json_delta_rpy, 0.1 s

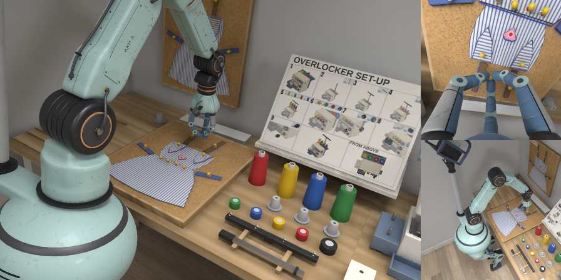R 442 -46 71, 0 0 -100, 31 95 0, 6, tips 0 -11 146, 10 5 146, -9 5 146. Base. Camera -525 -574 668, 78 40 -49, 50 -86 9

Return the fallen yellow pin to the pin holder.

{"arm": {"position": {"x": 2.3, "y": -1.4, "z": 1.4}, "rotation": {"roll": 0.0, "pitch": 0.0, "yaw": 4.0}, "grip": 0.00}}
